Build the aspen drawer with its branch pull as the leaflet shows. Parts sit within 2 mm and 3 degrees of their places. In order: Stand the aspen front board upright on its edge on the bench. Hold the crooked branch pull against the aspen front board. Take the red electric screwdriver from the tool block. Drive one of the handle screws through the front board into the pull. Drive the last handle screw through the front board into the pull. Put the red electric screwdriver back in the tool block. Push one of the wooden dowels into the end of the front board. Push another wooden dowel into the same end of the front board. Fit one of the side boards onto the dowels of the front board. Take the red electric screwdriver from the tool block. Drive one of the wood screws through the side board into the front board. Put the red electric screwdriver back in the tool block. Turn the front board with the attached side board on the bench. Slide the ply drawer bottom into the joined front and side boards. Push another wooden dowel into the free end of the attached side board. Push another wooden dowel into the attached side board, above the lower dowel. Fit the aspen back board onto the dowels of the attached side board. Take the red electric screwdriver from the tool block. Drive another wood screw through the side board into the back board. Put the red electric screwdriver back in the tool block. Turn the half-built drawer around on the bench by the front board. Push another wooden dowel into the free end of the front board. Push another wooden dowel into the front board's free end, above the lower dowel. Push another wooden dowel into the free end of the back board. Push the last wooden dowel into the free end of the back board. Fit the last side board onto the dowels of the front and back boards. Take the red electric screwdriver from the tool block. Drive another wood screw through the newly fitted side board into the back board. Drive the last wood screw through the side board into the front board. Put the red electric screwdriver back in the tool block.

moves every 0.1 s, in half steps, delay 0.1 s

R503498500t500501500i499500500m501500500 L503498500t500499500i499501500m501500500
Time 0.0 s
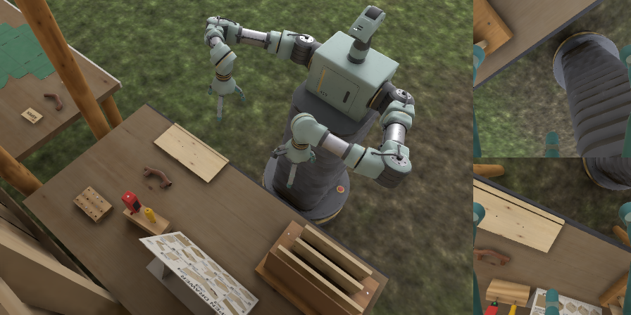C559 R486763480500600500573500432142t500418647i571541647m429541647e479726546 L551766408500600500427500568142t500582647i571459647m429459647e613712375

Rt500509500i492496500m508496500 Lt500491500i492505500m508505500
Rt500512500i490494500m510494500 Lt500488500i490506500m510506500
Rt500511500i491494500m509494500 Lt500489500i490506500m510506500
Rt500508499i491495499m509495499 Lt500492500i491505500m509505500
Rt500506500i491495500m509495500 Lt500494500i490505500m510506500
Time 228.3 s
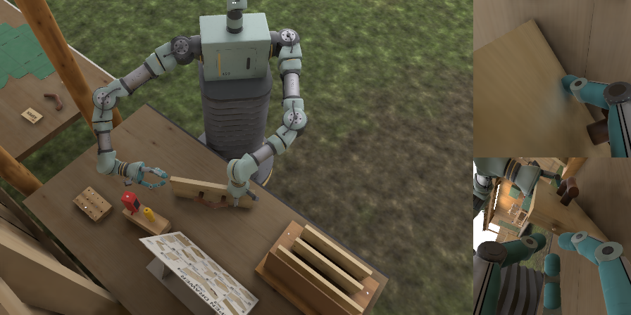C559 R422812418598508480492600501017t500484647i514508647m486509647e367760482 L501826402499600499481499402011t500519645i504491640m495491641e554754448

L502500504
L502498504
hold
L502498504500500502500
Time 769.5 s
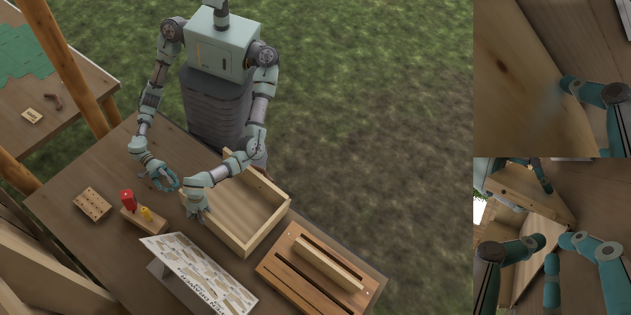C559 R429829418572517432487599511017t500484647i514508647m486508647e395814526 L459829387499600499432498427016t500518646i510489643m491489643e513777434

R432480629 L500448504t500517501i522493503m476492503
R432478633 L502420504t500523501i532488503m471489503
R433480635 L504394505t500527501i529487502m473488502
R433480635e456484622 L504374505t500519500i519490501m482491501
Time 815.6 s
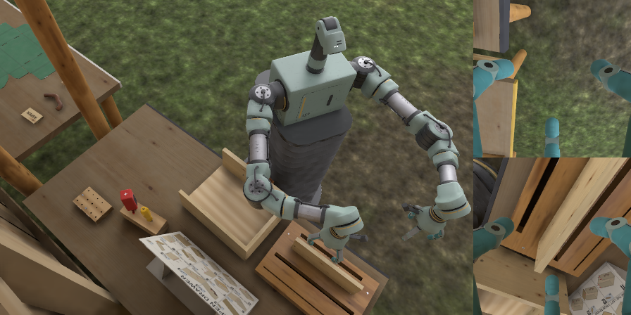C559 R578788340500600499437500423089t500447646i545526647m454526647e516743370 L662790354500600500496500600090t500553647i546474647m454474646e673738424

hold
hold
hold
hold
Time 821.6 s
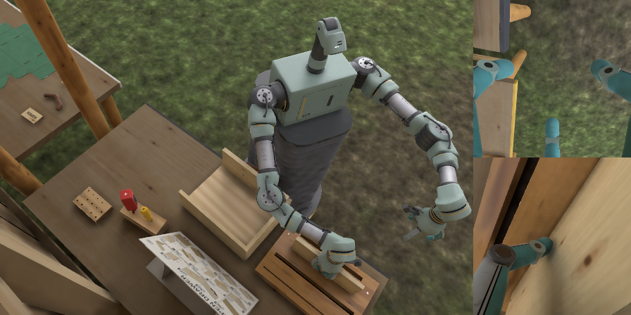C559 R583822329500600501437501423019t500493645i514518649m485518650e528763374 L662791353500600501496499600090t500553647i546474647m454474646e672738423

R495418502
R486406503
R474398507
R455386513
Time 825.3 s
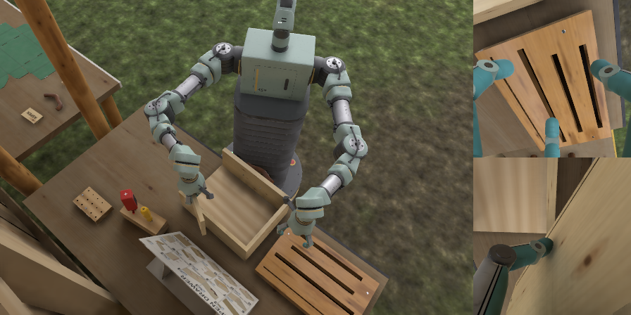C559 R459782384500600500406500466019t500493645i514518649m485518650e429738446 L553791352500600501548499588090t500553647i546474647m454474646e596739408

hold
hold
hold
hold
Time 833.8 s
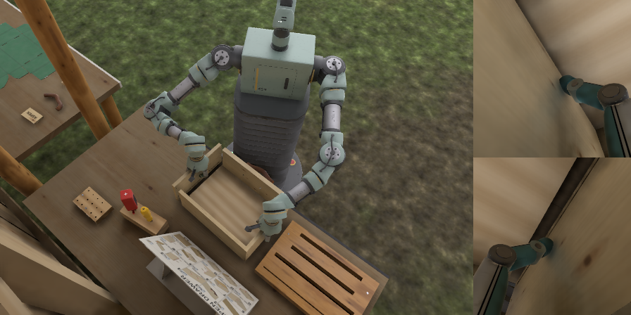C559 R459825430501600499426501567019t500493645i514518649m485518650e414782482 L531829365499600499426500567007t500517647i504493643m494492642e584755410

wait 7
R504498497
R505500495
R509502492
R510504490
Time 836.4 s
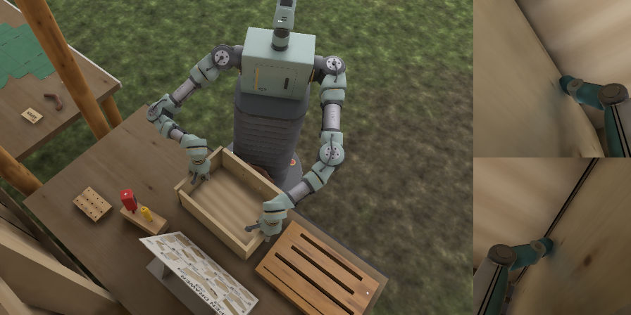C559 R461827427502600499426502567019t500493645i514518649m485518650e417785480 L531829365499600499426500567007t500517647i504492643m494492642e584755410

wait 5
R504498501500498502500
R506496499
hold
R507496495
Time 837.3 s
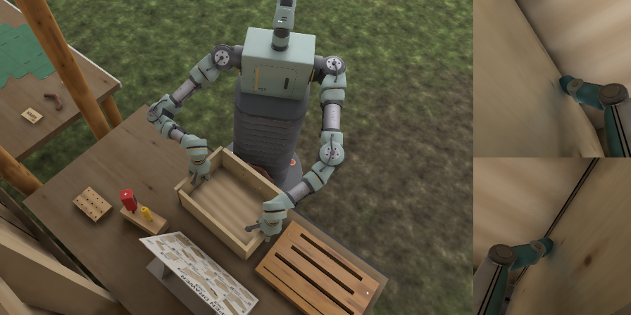C559 R461827427501600499425502566019t500493645i514518649m485518650e417785480 L531829365499600499426500567007t500517647i504493643m494492642e584755410

R509498492
R511498492
R512498490
R514496489
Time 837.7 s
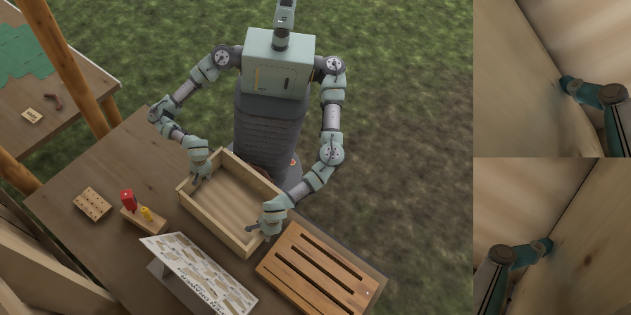C559 R462827426501600499425501566019t500494645i514518649m485518650e418785478 L531829365499600499426500567007t500517647i504493643m494492642e584755410

R516496487
R518496485
R521496482 L505528503
R523498482
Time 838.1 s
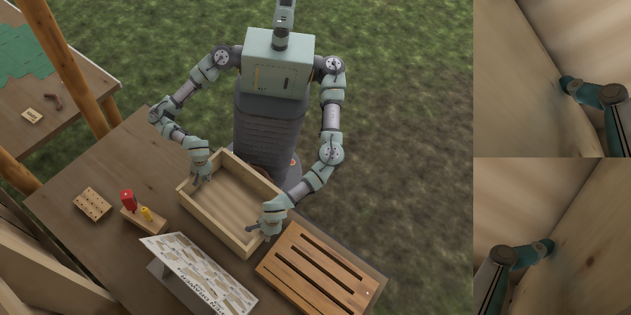C559 R463827426501600499425502566020t500495645i514520649m485520650e419785478 L531829365499600499426500567007t500516647i504492643m494492642e584755410

R525498479
R527498479 Lm535525457
R527498479
R529498481
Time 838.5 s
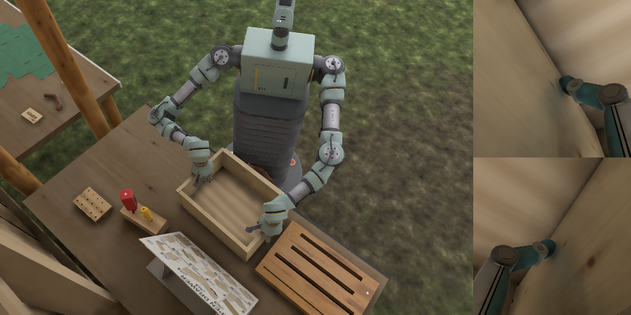C559 R464827424502600498425503566020t500497644i514521649m485521650e420786477 L532829364499600499426500567007t500516647i504492643m495492642e584755410

R531498480
R531498480
R502498502502500502500 L502500500500500500500i465526454
R501498504
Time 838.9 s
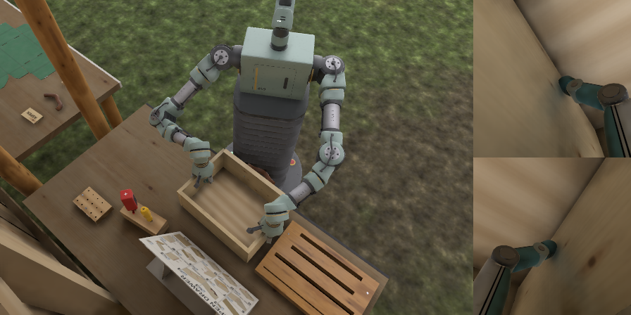C559 R465827423503600497425504566021t500498644i514522649m485523650e421786475 L532829363499600500426499567007t500516646i504492643m495492642e584755410

hold
hold
hold
R501498504503500504500
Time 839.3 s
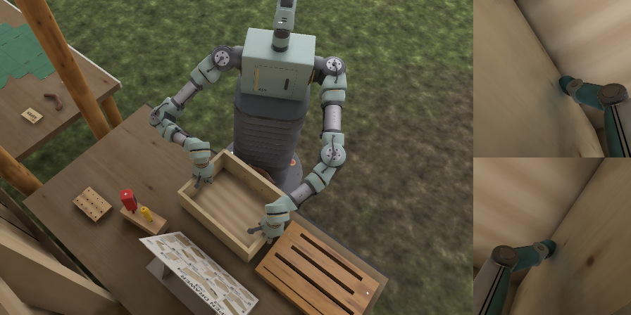C559 R465827423503600497425504566021t500497644i514521649m485521650e420786476 L533829363499600500426499567007t500516646i504492643m495492642e585755410

hold
R503500506503500504500t500518488i495488497m505490498 Lt500458466i465526455
R503500506503500504500t500504498i499498500m501498500 Lm534525458
Rt500499500i501501500m499501500
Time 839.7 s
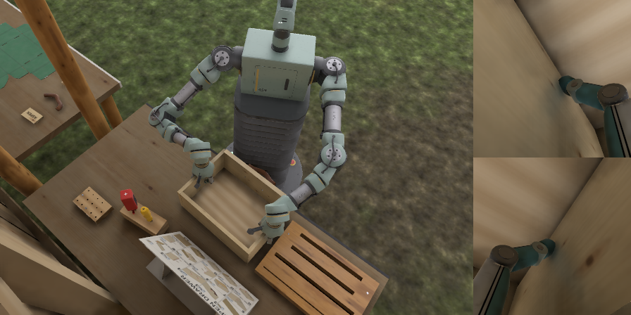C559 R465827423502600498425503566020t500496645i514521649m485521650e420785476 L533829363499600500426499567007t500516646i504492643m495492642e585755410

Rt500498500i503502500m497501500
R501500504t500498499i504502499m496502499
R499496504t500492499i506501499m494501499
R497490505t500480500i513499498m489501497 Lt500459467
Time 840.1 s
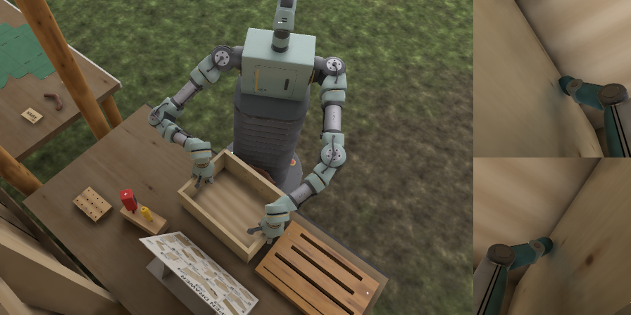C559 R465827424502600499425502566026t500492645i516522649m484522650e420785476 L533829362499600500426499567007t500516646i504492643m495492642e585755410

R497476505t500471500i520502497m481500497
R499456504t500471501i523503498m479503498
R498428502t500473501i523507499m478506499 Li466526456
R500402502t500482501i514505500m486505500
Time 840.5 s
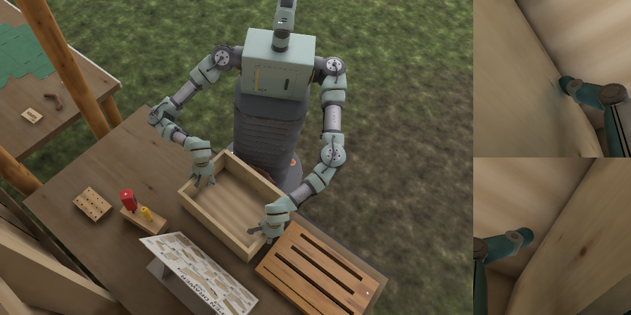C559 R465825424501600499425502566061t500465646i533523646m467522647e418783475 L533829363499600500426499567007t500516646i504492643m495492642e585755410

R498378502i506502500m493503500
R494370503498502502500e474398466
R478380502493508505500
R457406499483516509500
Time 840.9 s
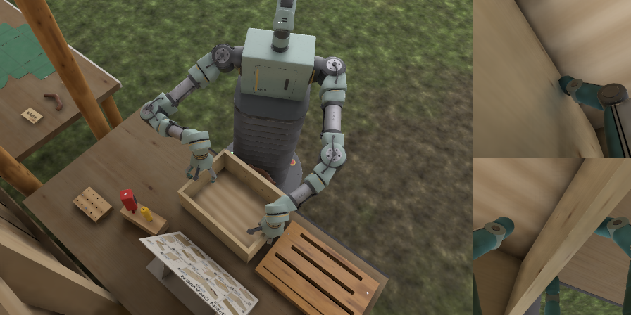C559 R464810424501600499425502566090t500447647i546527646m455527647e414769471 L533829363499600500426499567007t500516646i504492643m495492642e585755410

R430446496470528515500
R407478492459536519500
R392500488449540523500
R386508485441540522500
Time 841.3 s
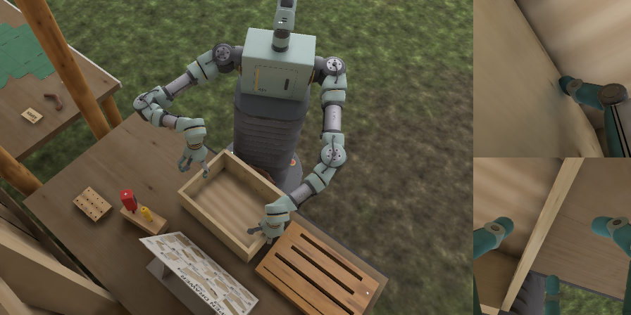C559 R456799423494599487433506574090t500447647i546527646m455527647e409761474 L533829362499600500426499567007t500516646i504492643m495492642e585755410

R387508483437538523500e479560603
R391506480433536522500e484566610
R395502479431534522500e490562609
R397498481429532522500
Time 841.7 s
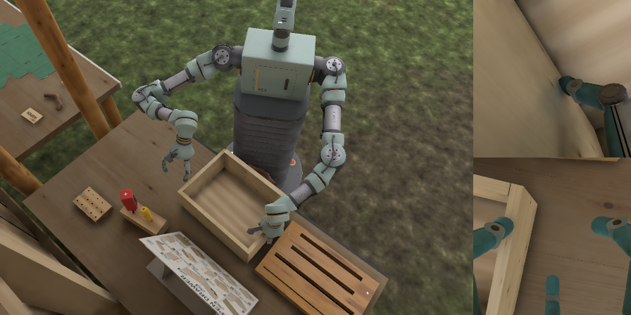C559 R439800419479590461447523582090t500447647i546527646m455527647e404769490 L533829363499600500426499567007t500516646i504492643m495492642e585755410

R399492481427528525500
R404488482427524527500
R408482481428520531500
R414478482428516533500
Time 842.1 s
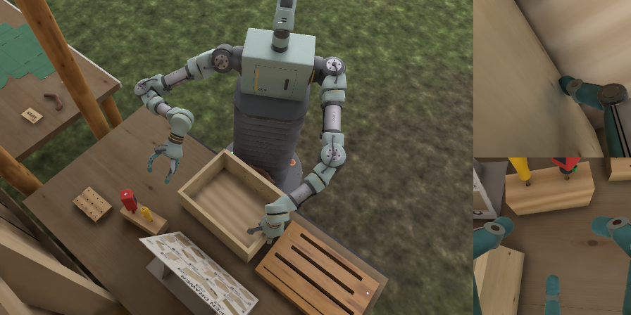C559 R423800415462568437456547577090t500447647i546527646m455527647e403775507 L533829363499600500426499567007t500516646i504492643m495492642e585755410

R418474484427510537500
R425474487430504540500
R431472487432498544500
R439470488437490549500
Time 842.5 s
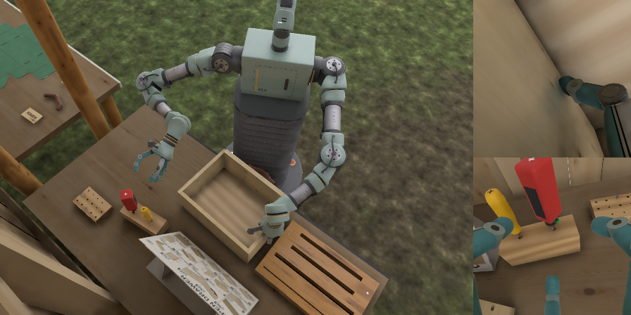C559 R409796412448534422452565560090t500447647i546527646m455527647e403776518 L533829363499600500426499567007t500516646i504492643m495492642e585755410

R449470488442482553500
R460472489451474557500
R467478487460466560500
R476484488472460560500
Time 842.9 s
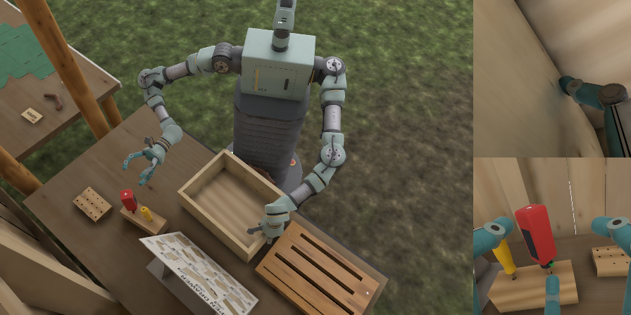C559 R400791410449495414433565536090t500447647i546527646m455527647e404777524 L533829363499600500426499567007t500516646i504492643m495492642e585755410

R482492487482454560500
R485502486494448560500
R488510488504446558500
R488520490515444554500
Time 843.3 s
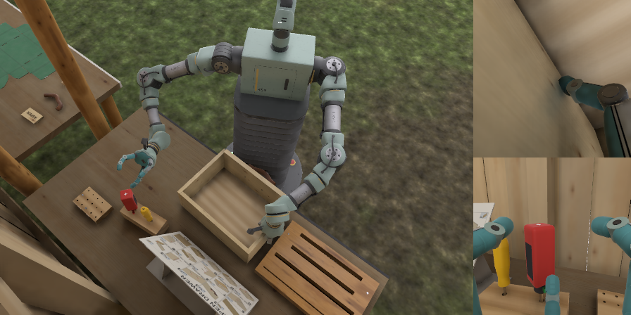C559 R397789407474471408411545511090t500447647i546527646m455527647e402774524 L533829363499600500426499567007t500516646i504492643m495492642e585755410

R487528494523446553500
R483534497531448551500
R478540500537452550500
R474542502538460546500
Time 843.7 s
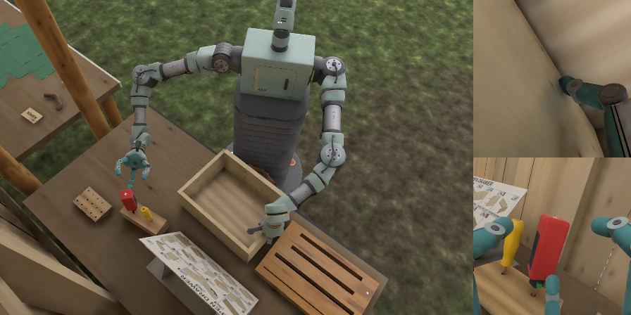C559 R395793405508476403403519488090t500447647i546527646m455527647e399767521 L533829363499600500426499567007t500516646i504492643m495492642e585755410

R475538506533470539500
R481528507525480530500
R489516506
hold
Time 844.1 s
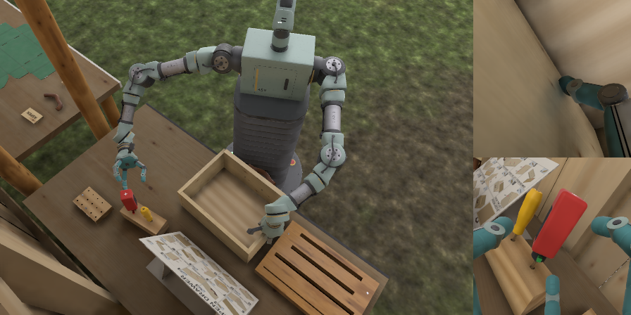C559 R392800406528497404404501472090t500447647i546527646m455527647e398762517 L533829363499600500426499567007t500516646i504492643m495492642e585755410

hold
hold
hold
hold
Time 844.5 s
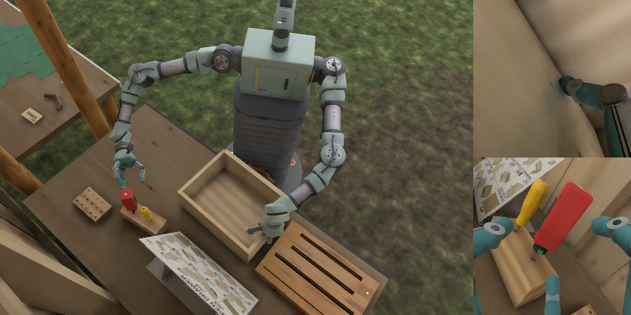C559 R391801406531502405405498469090t500447647i546527646m455527647e397762517 L533829363499600500426499567007t500516646i504492643m495492642e585755410

hold
R505496503
R505494505
hold
R505494503
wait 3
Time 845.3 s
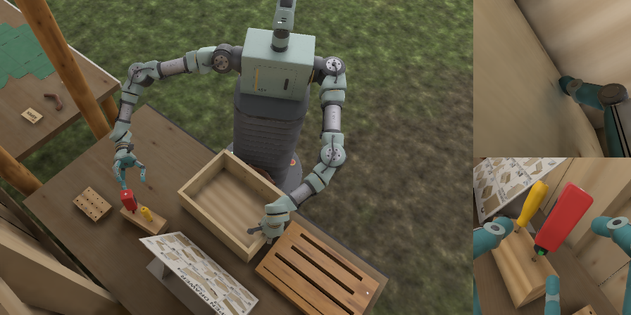C559 R391801406531502405405498469090t500447647i546527646m455527647e397761517 L533829363499600500426499567007t500516646i504492643m495492642e585755410

Rt500515500i515509500m486508500
Rt500519500m488506501
Ri514508500m489506501
Ri512507499m491505501
Ri510506499m491505500
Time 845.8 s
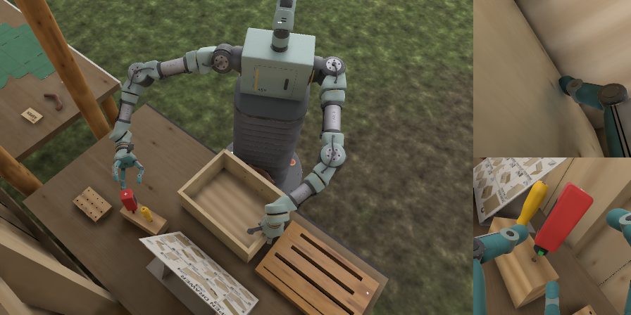C559 R391801406531502405405498469099t500465647i561535647m442534648e397761517 L533829363499600500426499567007t500516646i504492643m495492642e585755410

Ri510506498m491505499
Ri510505497m492505498
Ri507504498m494503499
hold
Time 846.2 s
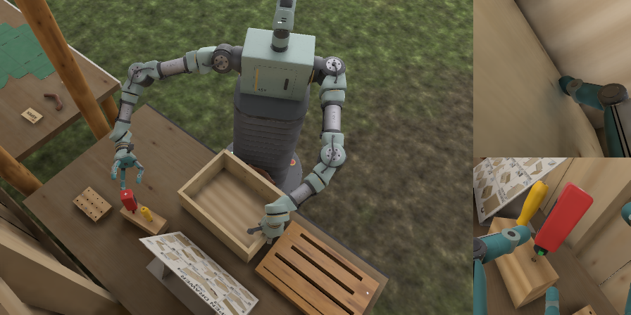C559 R391801406531502405405498469116t500466647i574542645m432540647e397761517 L533829363499600500426499567007t500516646i504492643m495492642e585755410

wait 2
R505498491500498498500
R508500478
R515502457497498496500
R520502440
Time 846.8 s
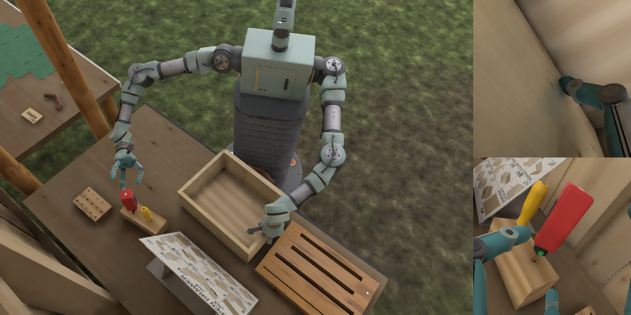C559 R392801405531502405405499469120t500466647i576544644m429541647e398762516 L533829363499600500426499567007t500516646i504492643m495492642e585755410

R525500431
R526498429
R524498439
R520496450
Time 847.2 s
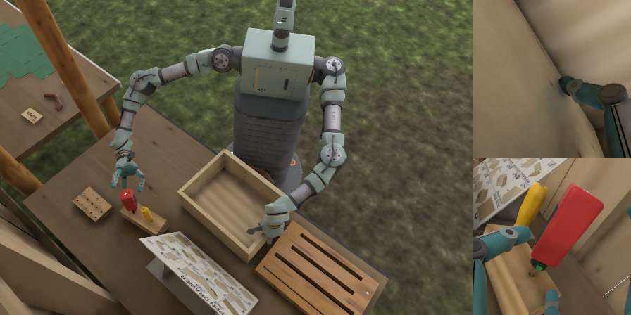C559 R394802396532500405405499468120t500466647i576544644m429541647e400767509 L533829363499600500426499567007t500516646i504492643m495492642e585755410

R515496467
R510496478500500500500
hold
hold
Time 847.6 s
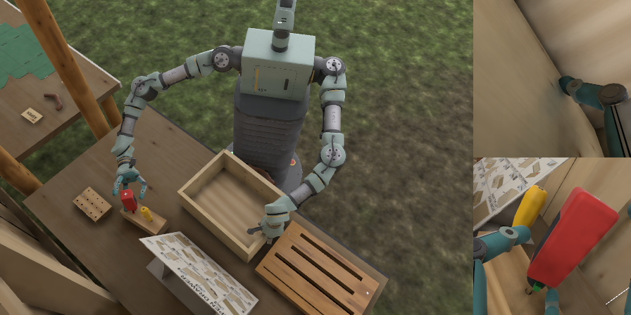C559 R397802389532500405405500468120t500466647i576544644m429541647e401769504 L533829363499600500426499567007t500516646i504492643m495492642e585755410

hold
hold
Rt500510500i495497503m505497500
Rt500526498i489493503m512493502
Rt500536488i474485508m532482506
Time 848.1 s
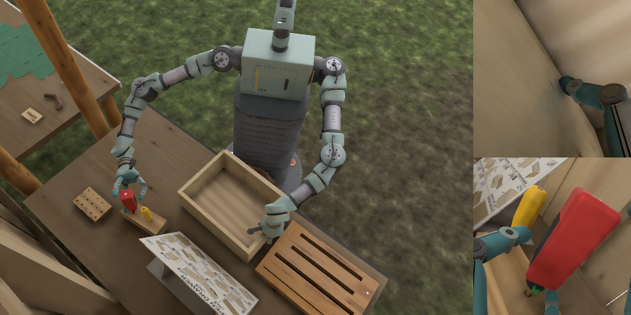C559 R397802388532500405405500468118t500467647i576544644m430540647e401769503 L533829363499600500426499567007t500516646i504492643m495492642e585755410

Rt500538479i468482507m532482504
Rt500538465i469481505m529483502
Rt500537462i470478504m530479499
Rt500535464m529476499
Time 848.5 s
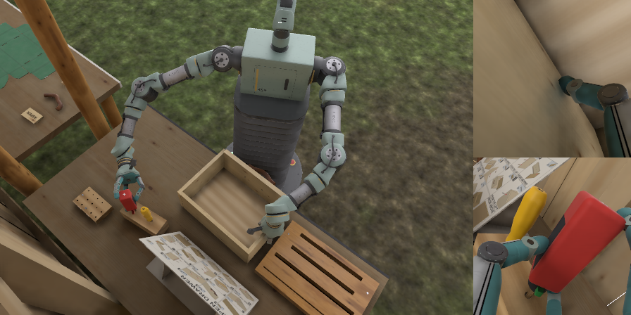C559 R397801388532500405405500468084t500489644i564542648m448535651e401769503 L533829363499600500426499567007t500516646i504492643m495492642e585755410

Rt500533466i475472504
Rt500532468i477471505m527474499
Ri478471505m526473499
hold
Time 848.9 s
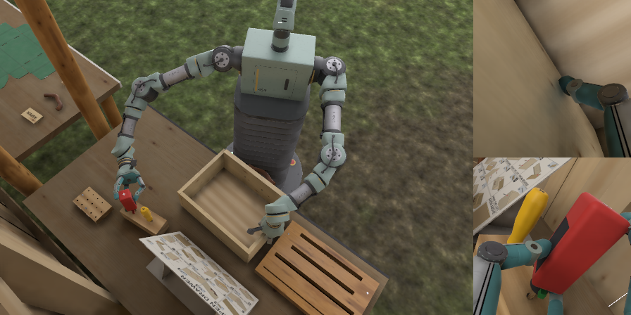C559 R398801388532500405405501468083t500492641i562545647m448537651e401769503 L533829363499600500426499567007t500516646i504492643m495492642e585755410

hold
R496494503
R496490503
R496484503
R499474504
R501458504
R503446504
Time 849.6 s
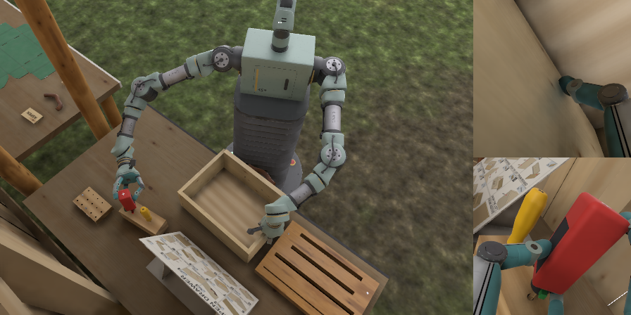C559 R397801388532500405405501468083t500492640i562544647m449538651e401769504 L533829362499600500426499567007t500516646i504492643m495492642e585755410

R503432504
R503426504
R503420504
R502418502
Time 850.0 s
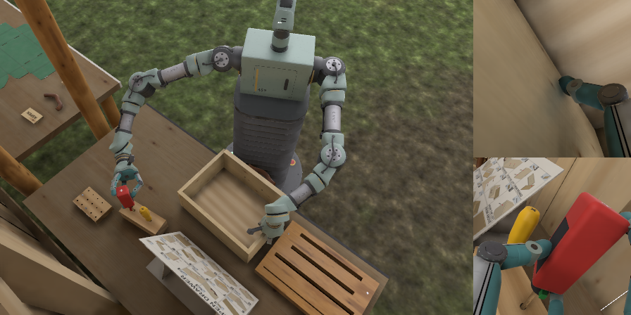C559 R397793388532500405405500468083t500492640i562544647m449538651e399764506 L533829362499600500426499567007t500516646i504492643m495492642e585755410

R499418504496504499500
R493422505491508495500
R479430510483518487500
R464440514476528478500
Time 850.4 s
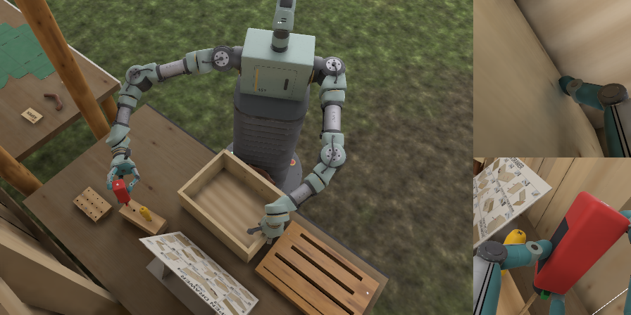C559 R396781389530499405405501470083t500493640i563543647m450540650e397758509 L533829362499600500426499567007t500516646i504492643m495492642e585755410

R449450521468540469500
R438462527467548461500
R426474531473554458500
R414486533482558456500
